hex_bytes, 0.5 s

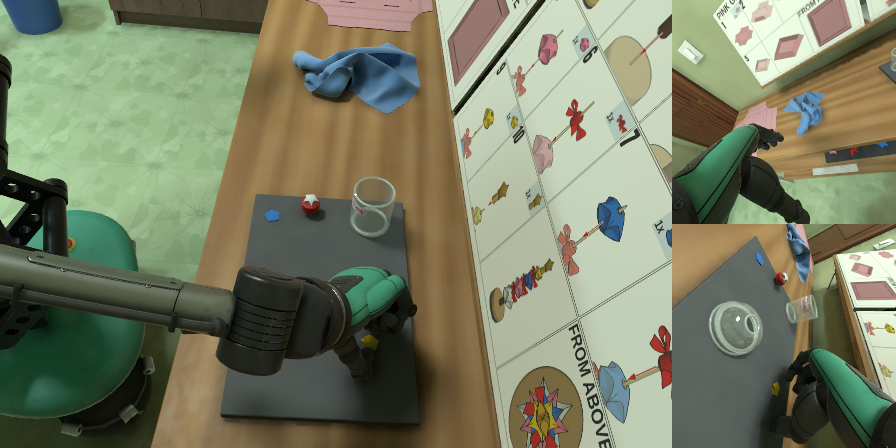R 80 520 271, 48 87 -15, 31 -1 95, 16, tips 17 25 106, 17 69 108, 6 44 74, -10 40 66, -21 39 60. L -208 331 766, 0 100 0, -94 0 -34, 96, tips 15 12 123, 21 -106 124, 4 -106 125, -13 -107 122, -28 -104 102. Camera 538, 5 76 64, 100 -6 0

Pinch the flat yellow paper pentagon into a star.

8577FE86B7F9814822D68800800800800800800800800800800800800800800800800800800800800800000800800800800800800800800800800800800800800800
